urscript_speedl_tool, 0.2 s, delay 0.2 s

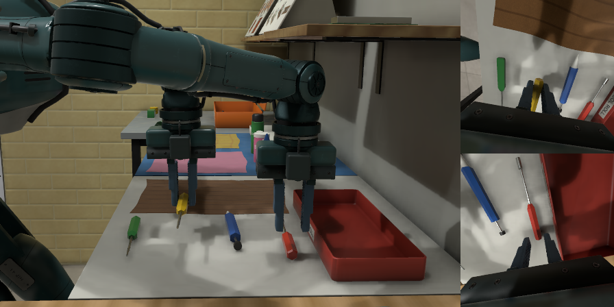R 96 260 717, 0 100 0, 100 0 0, 28. L -76 256 819, 2 100 0, 100 -2 2, 17. Base. Camera 315, 0 21 98, 100 -1 0

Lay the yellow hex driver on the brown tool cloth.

speedl(in_tool([0.000, 0.000, 0.000, 0.00, 0.00, 0.00]), a=5) # right
rq_move(191) # right
speedl(in_tool([0.268, 0.053, 0.013, 0.01, 0.01, 0.00]), a=5) # left
rq_move(237) # left
set_base([0.000, 0.000, 0.00])
